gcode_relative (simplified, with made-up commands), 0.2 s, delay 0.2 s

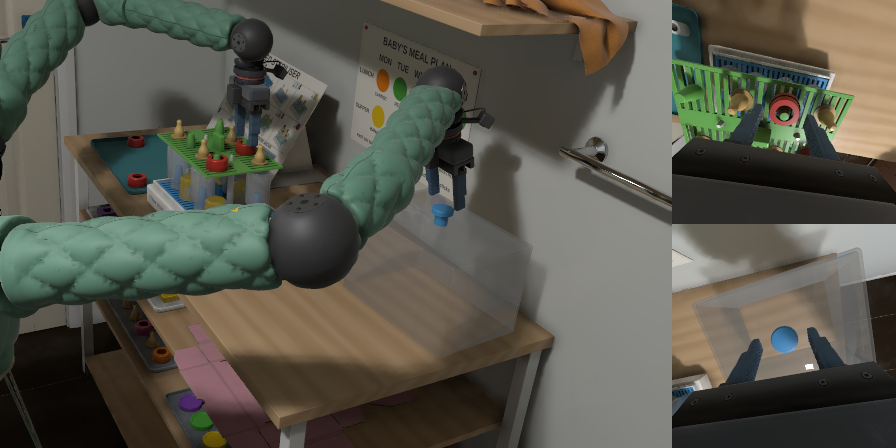R 930 -103 243, 25 6 -97, 24 -97 0, 64. L 645 306 217, 0 0 -100, 22 -98 0, 58. Camera 257 -1306 798, 33 85 -42, 94 -31 10

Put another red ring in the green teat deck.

T1 G91 G1 X-0.4 Y0.0 Z0.3
T2 G91 G1 X-20.1 Y30.5 Z11.6
